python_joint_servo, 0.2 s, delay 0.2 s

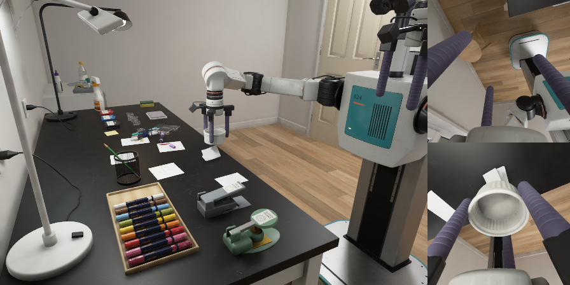R joints 90 62 103 101 47 128 -26, 589 -338 98, 0 0 -100, 34 -94 0, 88. L joints 170 45 36 97 2 -126 75, 484 314 374, 0 0 -100, 0 -100 0, 116. Torso joints 546. Camera 1068 628 488, -41 -84 -36, -90 44 0
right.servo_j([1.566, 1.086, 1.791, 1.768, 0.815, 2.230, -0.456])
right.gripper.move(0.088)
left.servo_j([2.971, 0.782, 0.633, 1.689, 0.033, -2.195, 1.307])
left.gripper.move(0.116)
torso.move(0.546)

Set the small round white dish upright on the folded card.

right.servo_j([1.526, 1.093, 1.792, 1.776, 0.822, 2.181, -0.429])
right.gripper.move(0.081)
